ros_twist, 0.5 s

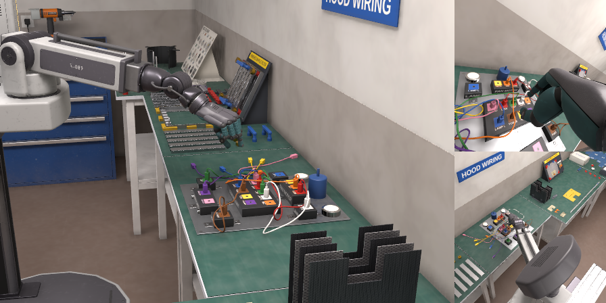R 637 -303 170, 31 0 -95, 74 -62 24, 12, tips 15 26 122, 15 69 123, 7 36 87, -9 32 78, -18 32 70. Base. Camera 382 -1828 678, 14 93 -33, 99 -15 0

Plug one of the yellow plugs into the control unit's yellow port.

twist: {linear: {x: 0.031, y: 0.108, z: -0.006}, angular: {x: 0.24, y: -0.04, z: 0.36}}
gripper: {position: 0.012}
thumb: {thumb_x: 0.000, thumb_y: 0.000, thumb_z: 0.000}
index: {index_x: 0.000, index_y: 0.000, index_z: 0.000}
middle: {middle_x: 0.000, middle_y: 0.000, middle_z: 0.000}
ring: {ring_x: 0.000, ring_y: 0.000, ring_z: 0.000}
little: {little_x: 0.000, little_y: 0.000, little_z: 0.000}
cmd_vel: {linear: {x: 0.000, y: 0.000}, angular: {z: 0.000}}
